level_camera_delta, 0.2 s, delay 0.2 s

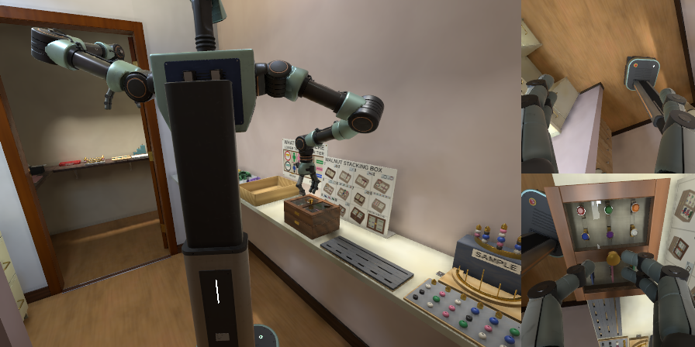R 205 391 1080, 5 100 3, 88 -6 48, 32, tips 0 -25 145, 12 24 146, -12 24 146. L -663 -43 1212, 0 100 0, 100 0 1, 126, tips 0 75 145, 12 -74 147, -12 -74 147. Base. Camera 569, -1 26 97, 100 5 0

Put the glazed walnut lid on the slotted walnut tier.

R472433512500500500500t500500500i500501500m500500500 L500500500500500500500 B500500500
